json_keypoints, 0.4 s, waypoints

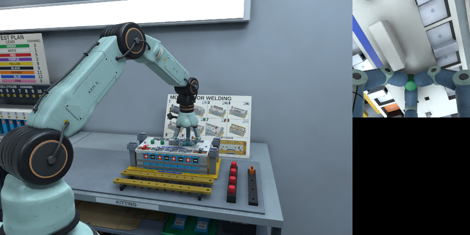R 524 -223 107, -1 0 -100, 61 -79 0, 10, tips 0 -14 131, 11 7 132, -11 6 132. Base. Camera -453 -438 526, 93 25 -28, 25 -97 -3
{"arm": {"points": [525.4, -223.2, 226.8, 515.3, -211.2, 106.9, 533.7, -235.2, 106.8], "thumb": [0.0, -14.0, 131.3], "index": [10.9, 6.5, 131.8], "middle": [-11.1, 6.3, 131.8]}, "base": [0.0, 0.0, 0.000]}

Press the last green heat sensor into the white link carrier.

{"arm": {"points": [525.5, -223.2, 227.8, 513.2, -208.5, 107.8, 535.9, -238.1, 107.7], "thumb": [0.0, -18.4, 131.3], "index": [14.6, 8.6, 131.8], "middle": [-14.7, 8.3, 131.9]}, "base": [0.0, -0.1, 0.000]}
